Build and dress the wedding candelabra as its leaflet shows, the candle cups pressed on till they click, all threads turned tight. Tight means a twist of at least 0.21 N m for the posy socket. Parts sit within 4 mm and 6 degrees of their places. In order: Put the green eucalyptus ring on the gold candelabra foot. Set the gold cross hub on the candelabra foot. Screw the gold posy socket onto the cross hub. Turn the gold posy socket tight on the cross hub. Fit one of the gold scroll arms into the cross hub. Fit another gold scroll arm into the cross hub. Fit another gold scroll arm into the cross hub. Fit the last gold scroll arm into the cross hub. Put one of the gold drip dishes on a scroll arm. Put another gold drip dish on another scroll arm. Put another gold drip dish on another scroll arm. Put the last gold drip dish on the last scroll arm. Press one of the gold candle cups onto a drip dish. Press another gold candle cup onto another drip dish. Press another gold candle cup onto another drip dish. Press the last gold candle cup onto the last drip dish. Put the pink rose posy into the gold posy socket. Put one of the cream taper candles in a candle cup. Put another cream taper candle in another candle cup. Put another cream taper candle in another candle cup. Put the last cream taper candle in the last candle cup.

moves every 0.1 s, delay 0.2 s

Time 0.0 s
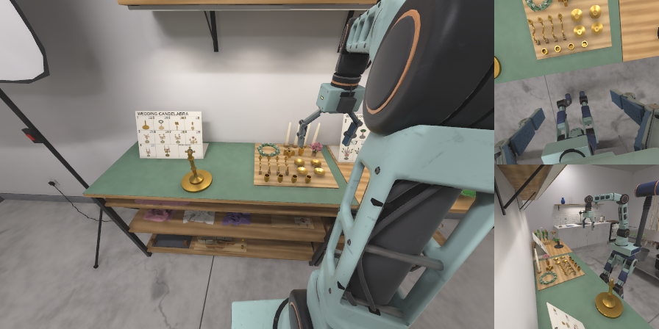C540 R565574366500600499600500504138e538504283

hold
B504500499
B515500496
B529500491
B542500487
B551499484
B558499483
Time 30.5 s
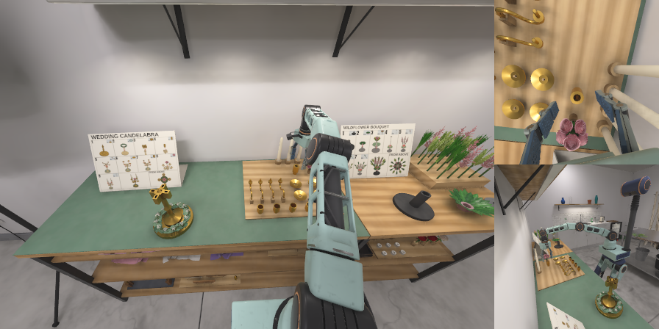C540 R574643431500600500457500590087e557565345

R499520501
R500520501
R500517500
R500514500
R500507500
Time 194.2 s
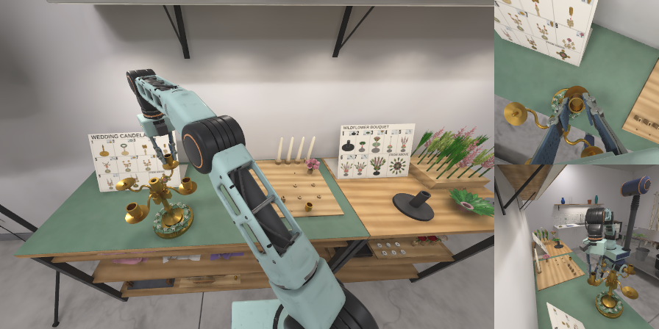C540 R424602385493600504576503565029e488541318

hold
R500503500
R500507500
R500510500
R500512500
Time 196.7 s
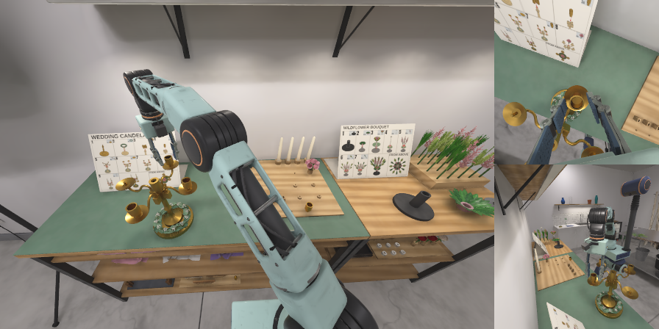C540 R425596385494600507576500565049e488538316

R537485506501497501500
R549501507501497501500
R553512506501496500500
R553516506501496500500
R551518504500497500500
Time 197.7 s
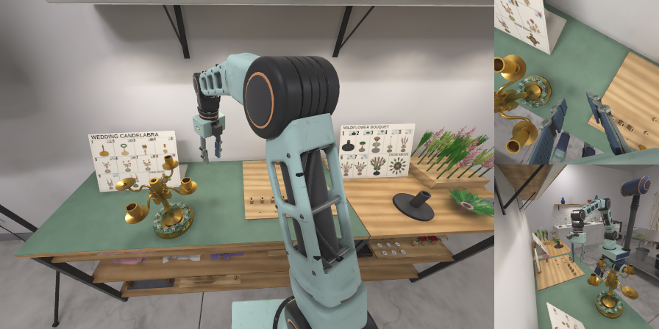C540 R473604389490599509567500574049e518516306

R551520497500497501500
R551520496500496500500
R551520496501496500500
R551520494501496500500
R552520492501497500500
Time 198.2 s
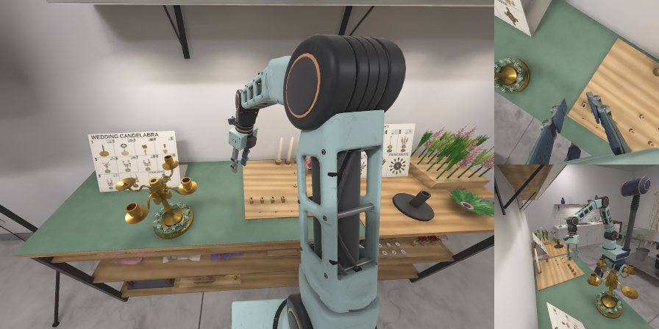C540 R504616387487599510561500579049e530512302

R550520492501497500500
R549520491500496500500
R550520490500496500500
R550520488500497501500
R550520487501497500500
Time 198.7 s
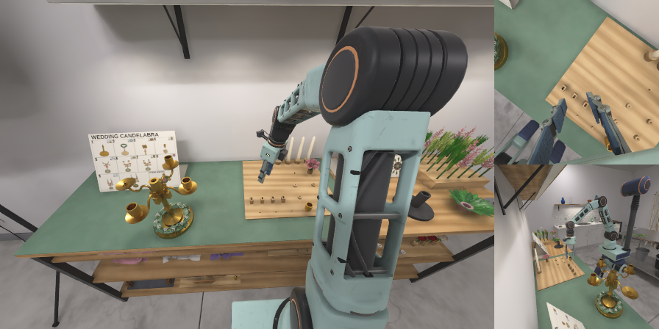C540 R531627382485598510556500583049e539511301

R549520486501496500500
R550520485500496500500
R549520484500497500500
R549520483501497500500
R544518483501497501500
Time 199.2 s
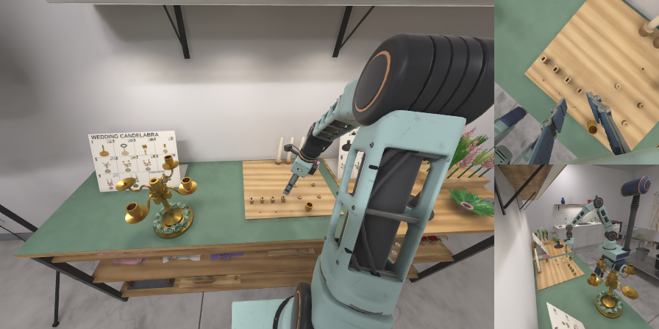C540 R555637374483598510551500586049e551513302

R540516484500497501500
R530512488500497500500
R518508492
R510505495
R506502498
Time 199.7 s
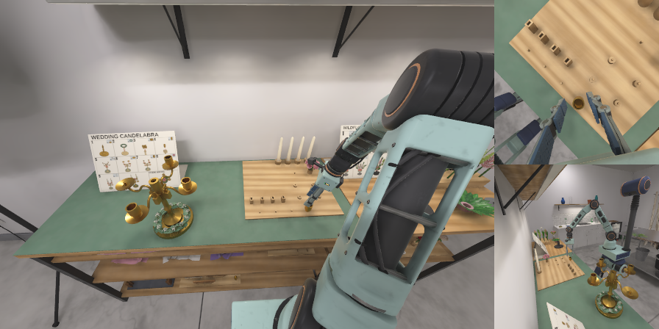C540 R574645367481598510546500589049e561516302

hold
hold
hold
hold
R499507500e498503505
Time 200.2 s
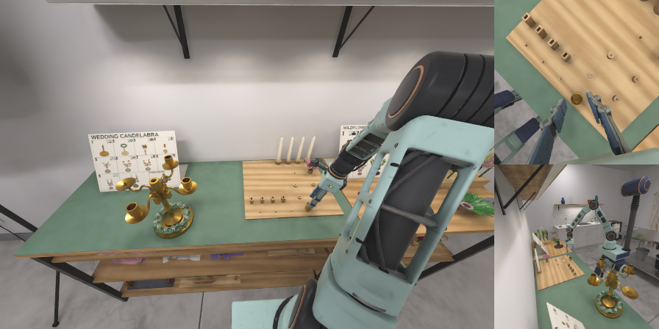C540 R575645367482598510546500589049e562516302

R498515500
R498520500
R500520500
R500518500
R500514500
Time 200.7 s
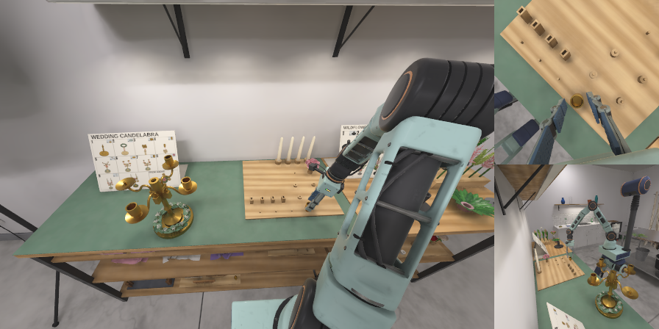C540 R575654367481598509546500589049e563519307

R500507500
hold
hold
R500500500500500500469
hold
hold
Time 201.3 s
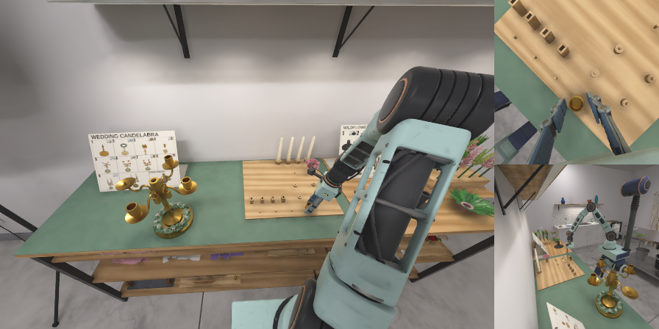C540 R575657367482598510546500589046e564521308

hold
hold
hold
R500498500
R499491500
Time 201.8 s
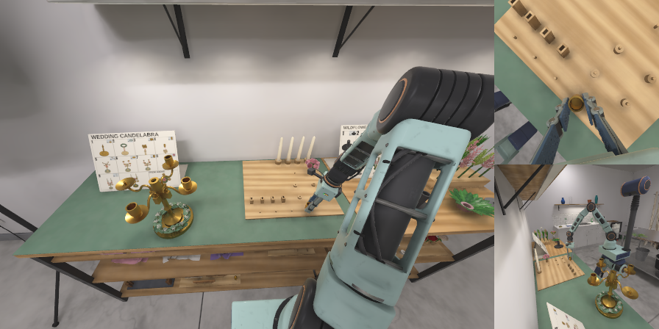C540 R575657367482598510546500589030e564521308

R496482501
R483476506
R468475511
R457476513500501499500
R454477513
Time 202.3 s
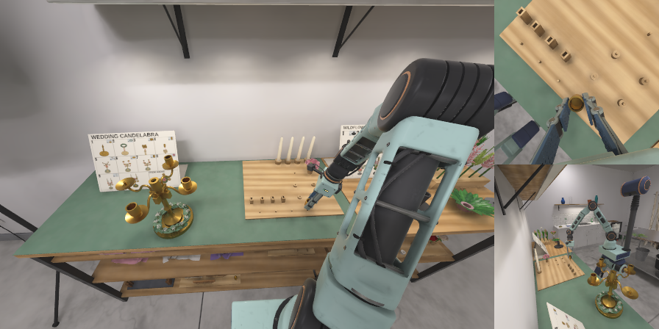C540 R567647369482598510546500589030e558516305

R453478512500502500500
R453478512
R451479512500501501500
R450479511500501501500
R451479510500502500500
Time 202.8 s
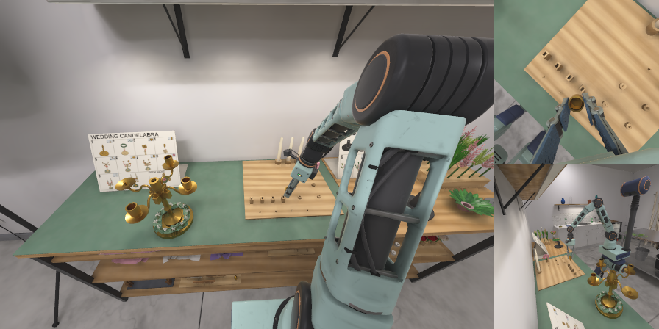C540 R542635376483598510549499587030e545511301

R452479508
R451479507500501500500
R451479506
R451480505501501501500
R451479504500502501500
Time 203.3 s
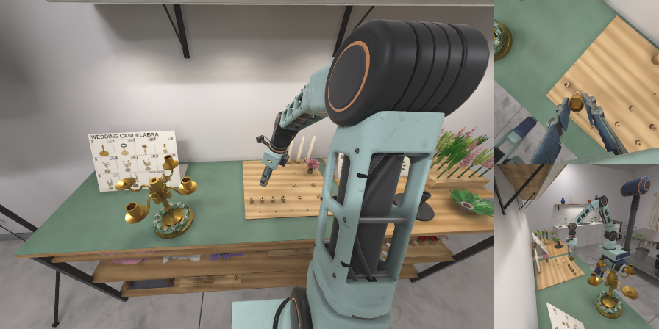C540 R518625380485598510551499586030e535510298

R451479503500502500500
R450479501
R450479500500501500500
R451478500
R450479499500501500500
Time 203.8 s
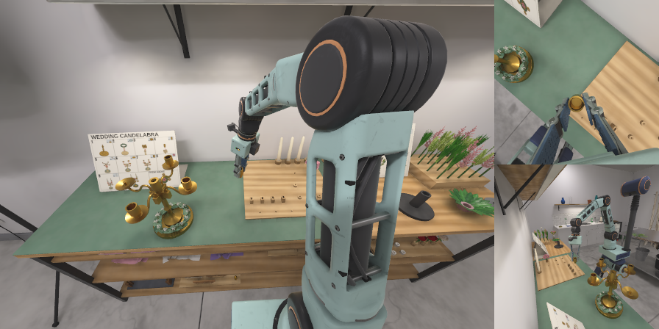C540 R491613382485598511553498585030e527510298

R450479497501502500500
R451479496
R452479495500501501500
R451479494500501500500
R450481492500501500500
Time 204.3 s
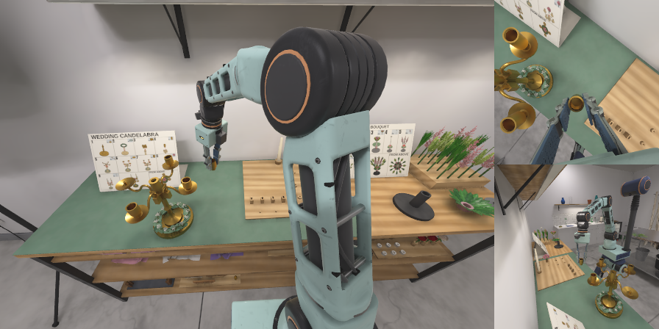C540 R464601380486598512555497583030e518512300

R450483490500501500500
R450485489500501501500
R450490488500501501500
R450493486500501500500
R449496484500501500500
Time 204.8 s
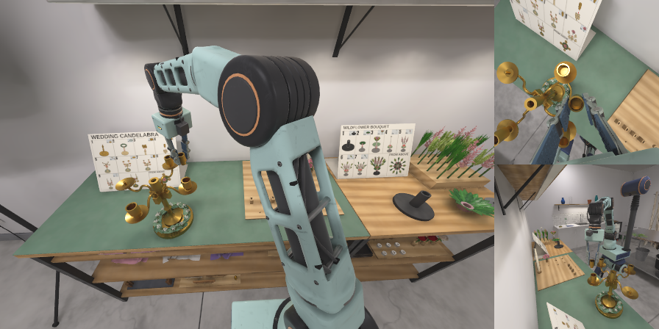C540 R434592375487598512558497582030e505519304

R449499482
R450503481
R452506480
R455509480
R461509481
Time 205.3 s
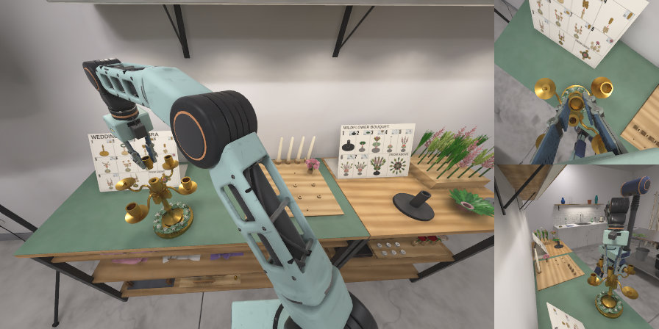C540 R409591366488599512558497581030e486531305

R473507486500501501500
R483505492
R491502495
R495501497
hold
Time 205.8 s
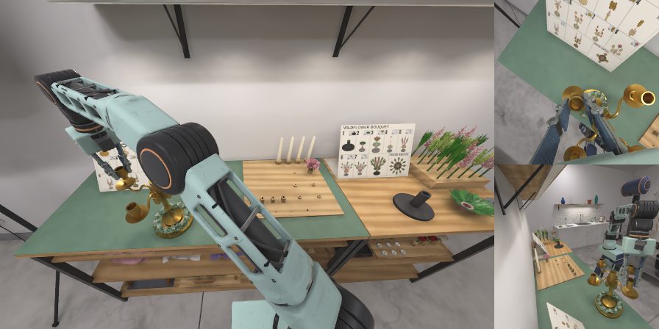C540 R393595358487598513559497581030e476540304

hold
hold
R499505500500500499500
R497510499
R497512499500500499500
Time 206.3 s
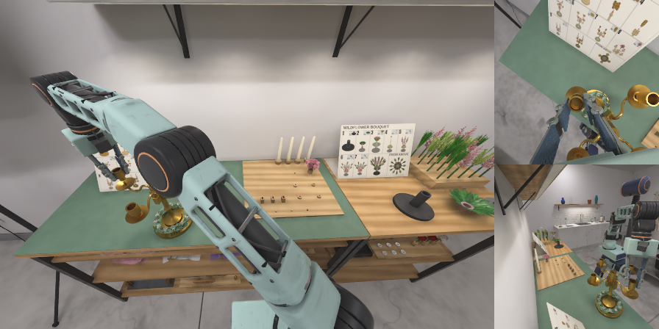C540 R392596358488598512559497581030e475540304

R500509500
R501508500
R500508500
R500505500
hold
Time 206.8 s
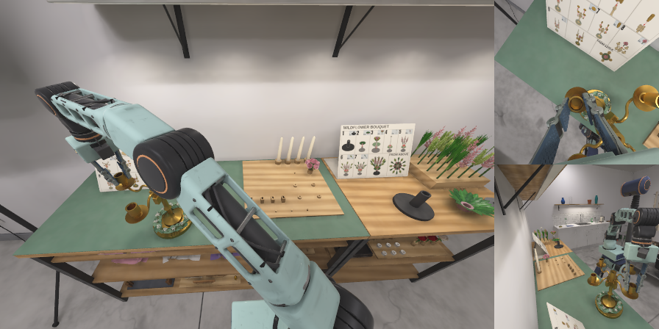C540 R392602357489599512559497581030e475541304

hold
R500504500
R500507500
R500510500
R500513500
R501514500
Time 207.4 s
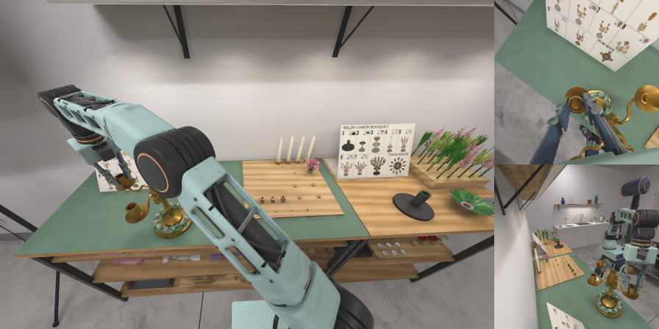C540 R391602358488598513559497581030e475540304

R501515500
hold
hold
R500509500
R500504500
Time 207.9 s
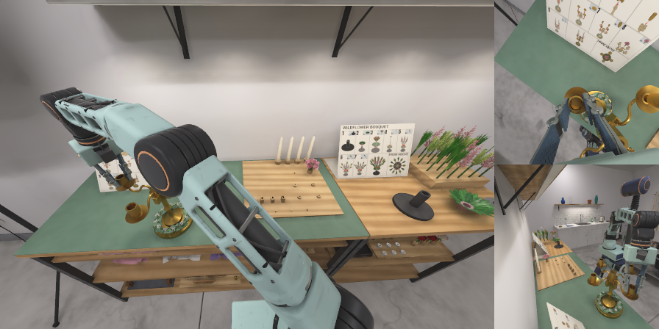C540 R391603358487598514559497581030e476539304

R501500500499500500500
R503498500500500502500
R502498500500500502500
R501499500500500501500
hold
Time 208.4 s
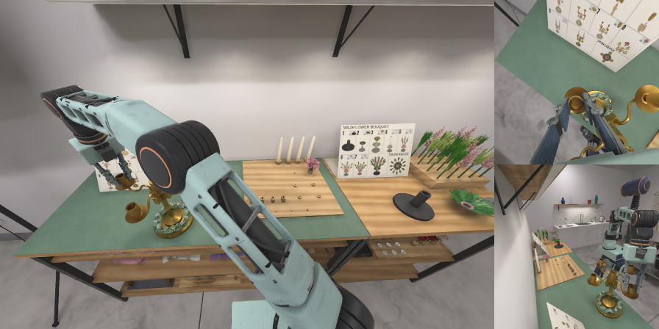C540 R392602357485598513559498581030e478537304

hold
R501500500500500500540
R501500500500500500540
R500499500500500500540
R500499500500500500540
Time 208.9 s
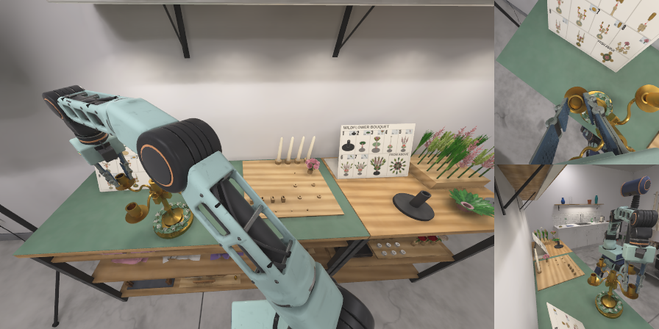C540 R393602357485598513559498581050e479536303

R500500500500500500540
R500500500500500500533
hold
hold
R500499500
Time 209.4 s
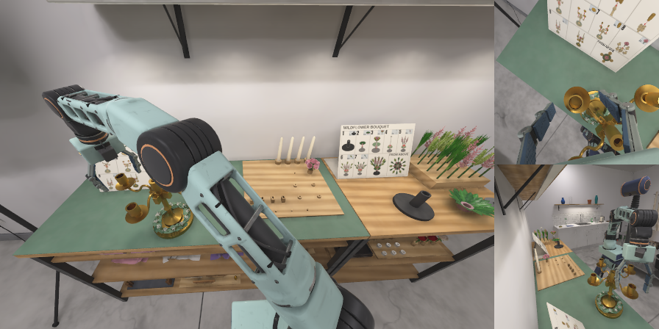C540 R393602357485598513559498581104e479536303

R500491500
R501482501
R509472503
R520469507500501500500
R535478513500502500500
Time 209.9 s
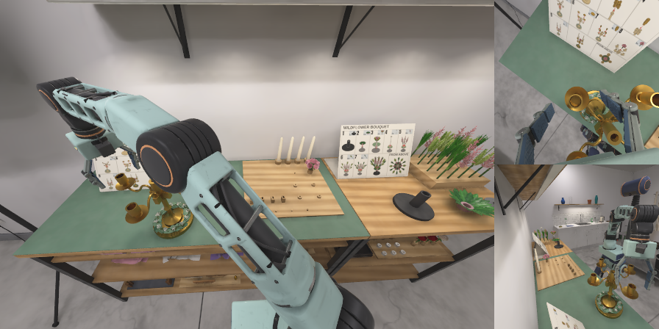C540 R395593358485598513559498581104e479535303

R545493517500502500500
R551503519500503500500
R552507518500503501500
R552509519500503500500
R551510519500503500500
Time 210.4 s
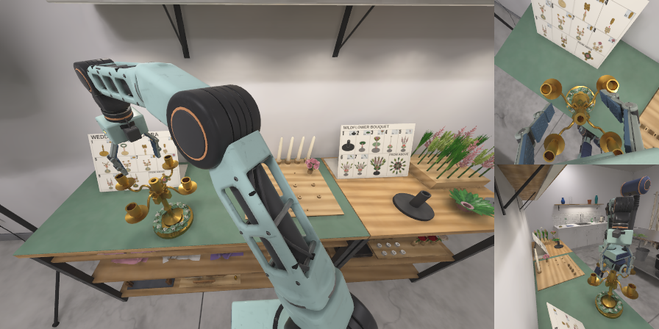C540 R418591367484598514563499578104e497521302

R550511519
R549511518500502500500
R549511518500503500500
R550511518500503499500
R551511519500503499500
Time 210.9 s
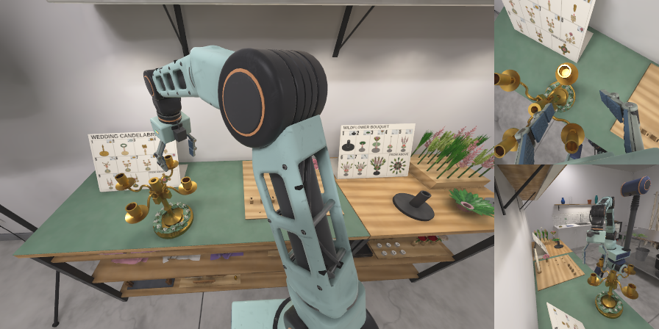C540 R448597378484598515567499575104e512514300

R550511519500503500500
R551511519500503500500
R551511518500503500500
R550511518501502500500
R551511518501502500500
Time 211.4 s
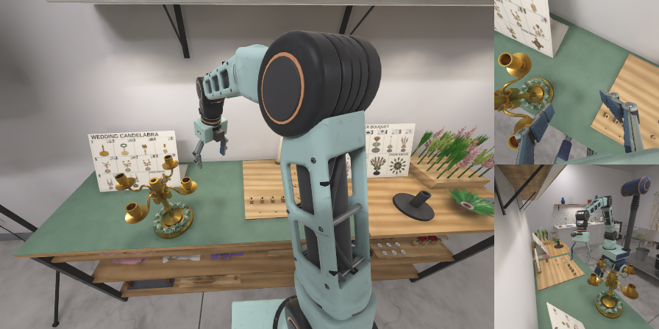C540 R473603387485597516570499571104e522512300

R551511519500503500500
R550511519500503500500
R550511519501503500500
R551511518501503500500
R551511518500503500500e511506512
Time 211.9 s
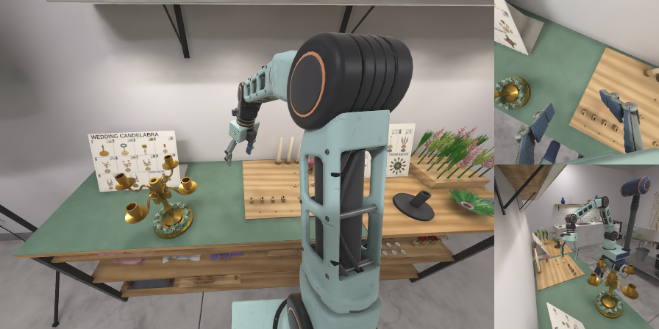C540 R500609397485597518573499568104e530512303

R551511519500503500500
R551512519500503500500
R551511519501503500500
R551511519501503500500
R550511518501503500500
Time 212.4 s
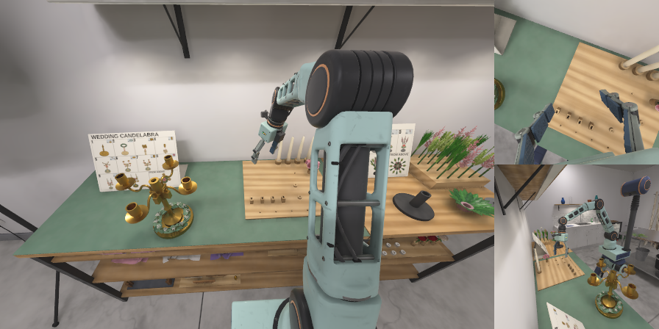C540 R531615408485597519577500564104e538517311

R550511518
R551511519501503500500
R550511519501503500500
R550512518501503500500
R551512518501503500500
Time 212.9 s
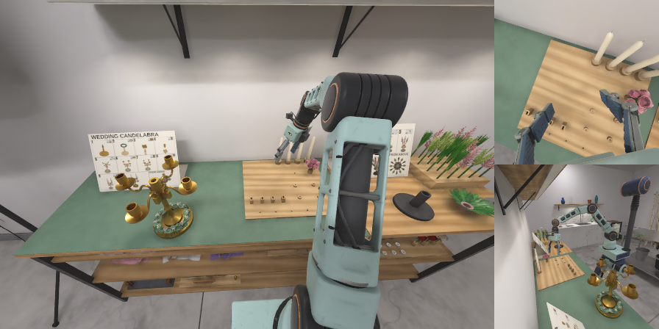C540 R558621418485597520580500560104e549526321

R551512519501503500500
R551513519501503500500
R548514517501503500500
R545515516
R540516515501502499500
